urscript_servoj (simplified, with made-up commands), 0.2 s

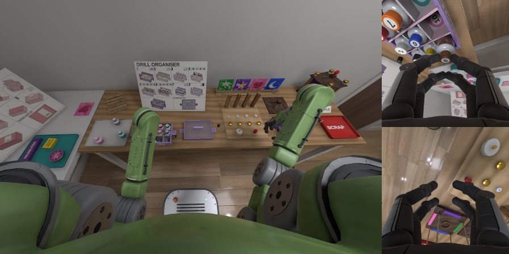R joints 35 -22 95 44 111 158 48, 408 -424 119, 0 0 -100, 88 48 0, 26, tips 18 -21 146, 18 21 147, -18 21 147, -18 -21 147. L joints -8 -48 81 82 17 -127 14, 430 263 86, 25 43 -87, -87 50 0, 15, tips 18 15 146, 18 -16 147, -18 -5 143, -18 7 143. Torso joints 653. Base. Camera 101 -2 685, 53 -1 -85, -2 -100 0
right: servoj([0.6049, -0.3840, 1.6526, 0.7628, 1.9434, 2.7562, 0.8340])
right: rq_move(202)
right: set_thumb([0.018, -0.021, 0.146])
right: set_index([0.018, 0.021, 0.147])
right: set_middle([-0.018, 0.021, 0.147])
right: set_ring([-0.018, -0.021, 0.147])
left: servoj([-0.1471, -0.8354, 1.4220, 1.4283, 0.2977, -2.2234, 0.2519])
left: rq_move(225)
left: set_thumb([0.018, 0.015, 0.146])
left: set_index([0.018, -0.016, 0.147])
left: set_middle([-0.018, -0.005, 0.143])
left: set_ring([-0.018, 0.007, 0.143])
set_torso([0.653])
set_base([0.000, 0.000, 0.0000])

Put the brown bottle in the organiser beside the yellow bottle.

right: set_thumb([0.018, -0.021, 0.147])
right: set_index([0.018, 0.022, 0.147])
right: set_middle([-0.018, 0.022, 0.147])
left: servoj([-0.1494, -0.8344, 1.4083, 1.4275, 0.2869, -2.2046, 0.2490])
left: rq_move(255)
left: set_thumb([0.018, 0.003, 0.141])
left: set_index([0.018, 0.003, 0.139])
left: set_middle([-0.018, 0.003, 0.139])
left: set_ring([-0.018, -0.001, 0.139])
set_base([0.000, 0.000, -0.0001])
